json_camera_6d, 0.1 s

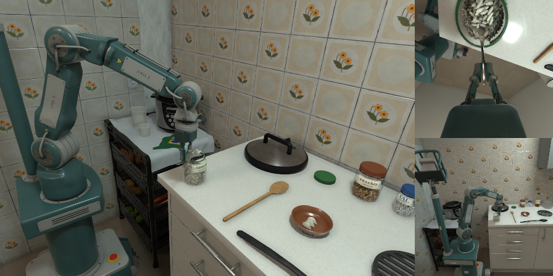R -70 61 814, -7 91 42, 89 25 -38, 6. Base. Camera 530, 4 -90 -43
{"arm": {"position": [-0.070, 0.061, 0.814], "rotation": [0.448, -0.345, 0.825, 0.891, 0.248, -0.381], "gripper": 0.006}, "base": [0.000, 0.000, 0.000]}

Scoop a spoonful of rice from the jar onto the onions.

{"arm": {"position": [-0.071, 0.062, 0.811], "rotation": [0.451, -0.462, 0.764, 0.892, 0.246, -0.378], "gripper": 0.000}, "base": [0.000, 0.000, 0.000]}
